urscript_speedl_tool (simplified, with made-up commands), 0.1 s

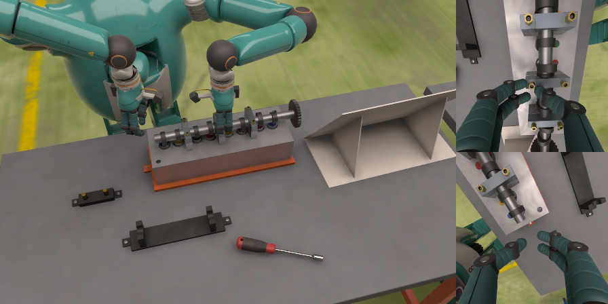R -240 778 711, 0 100 0, -21 0 -98, 16, tips 0 -17 145, 12 17 147, -12 17 147. L -22 818 749, -1 100 1, -14 -1 99, 8, tips 0 12 145, 12 -16 147, -12 -9 145. Base. Camera 991, -1 78 62, 100 1 0

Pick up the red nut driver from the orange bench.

right: speedl(in_tool([0.000, 0.000, 0.000, 0.00, 0.00, 0.00]), a=5)
right: rq_move(221)
right: set_thumb([0.000, 0.000, 0.000])
right: set_index([0.000, 0.000, 0.000])
right: set_middle([0.000, 0.000, 0.000])
left: speedl(in_tool([0.004, 0.015, -0.001, 0.01, 0.04, -2.11]), a=5)
left: rq_move(234)
left: set_thumb([0.000, 0.000, 0.000])
left: set_index([0.000, 0.000, 0.000])
left: set_middle([0.000, -0.011, 0.005])
set_base([0.000, 0.000, 0.00])
